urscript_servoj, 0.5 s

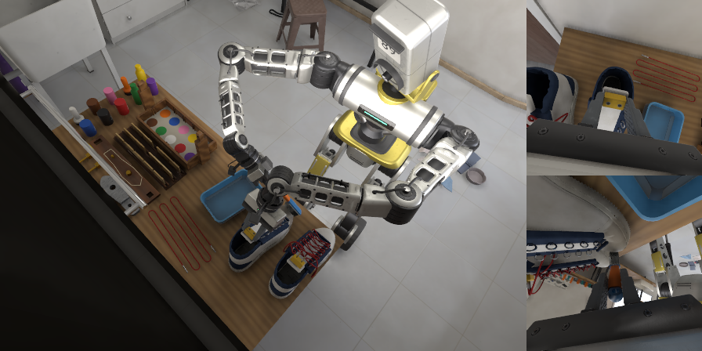R joints 87 64 -103 110 131 -51 68, 384 -137 903, -9 74 -66, -72 -51 -48, 21. L joints 98 -5 -98 63 77 -74 65, 565 -93 962, 45 -5 -89, -11 -99 0, 35. Torso joints 372. Base. Camera 820 93 1859, -41 -27 -87, -62 78 5
servoj([1.5157, 1.1167, -1.7930, 1.9168, 2.2844, -0.8933, 1.1813]) # right
rq_move(205) # right
servoj([1.7092, -0.0939, -1.7081, 1.0967, 1.3372, -1.2867, 1.1404]) # left
rq_move(175) # left
set_torso([0.372])
set_base([0.000, 0.000, 0.0000])

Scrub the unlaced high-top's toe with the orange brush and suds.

servoj([1.4799, 1.0672, -1.8044, 1.9219, 2.2355, -0.8253, 1.2152]) # right
rq_move(255) # right
servoj([1.7090, -0.0930, -1.7066, 1.0974, 1.3403, -1.2866, 1.1349]) # left
rq_move(254) # left
set_base([0.000, 0.000, -0.0002])
